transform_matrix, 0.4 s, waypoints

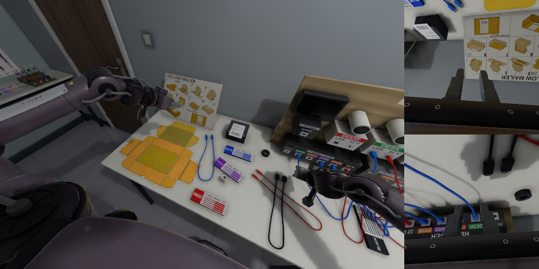R 580 -256 95, 64 -4 -77, 6 100 0, 28. L 554 353 313, 76 -21 -62, 26 97 0, 25. Base. Head 24 46. Camera 128 33 659, 63 28 -72, 41 -91 0
right matrix: -0.768 0.060 0.638 0.580 0.047 0.998 -0.038 -0.256 -0.639 0.000 -0.769 0.095; gripper: 0.028
left matrix: -0.597 0.260 0.759 0.554 0.159 0.966 -0.205 0.353 -0.786 -0.002 -0.618 0.313; gripper: 0.025
base: 0.000 0.000 0.000
head: 0.417 0.804

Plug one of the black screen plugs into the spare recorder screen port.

right matrix: -0.767 0.078 0.637 0.567 0.058 0.997 -0.052 -0.216 -0.639 -0.003 -0.769 0.050
left matrix: -0.597 0.260 0.759 0.554 0.160 0.966 -0.205 0.353 -0.787 -0.001 -0.618 0.313
